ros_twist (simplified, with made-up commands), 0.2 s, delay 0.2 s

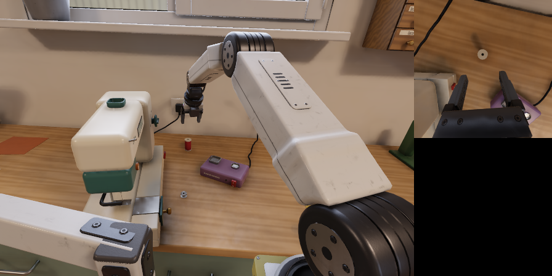R 742 253 1019, 35 14 -92, 33 -94 -2, 54. Camera -46 155 1348, 89 3 -46, 6 -100 3

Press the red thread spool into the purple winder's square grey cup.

twist: {linear: {x: 0.037, y: 0.012, z: -0.111}, angular: {x: 0.04, y: -0.03, z: 0.02}}
gripper: {position: 0.054}
